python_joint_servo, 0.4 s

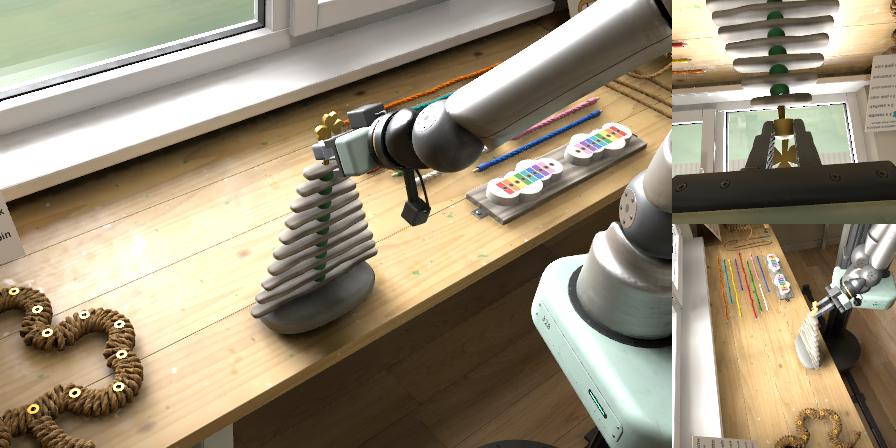R joints 106 -16 92 140 -83 29 130, 417 -205 1051, 34 -76 -55, 91 41 0, 20. Torso joints 503. Base. Camera 662 573 1617, -24 -72 -65, -96 26 7
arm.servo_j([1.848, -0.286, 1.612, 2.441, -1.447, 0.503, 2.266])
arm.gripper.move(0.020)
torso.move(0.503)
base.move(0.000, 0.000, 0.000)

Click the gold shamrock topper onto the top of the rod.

arm.servo_j([1.890, -0.315, 1.649, 2.449, -1.469, 0.477, 2.309])
arm.gripper.move(0.010)
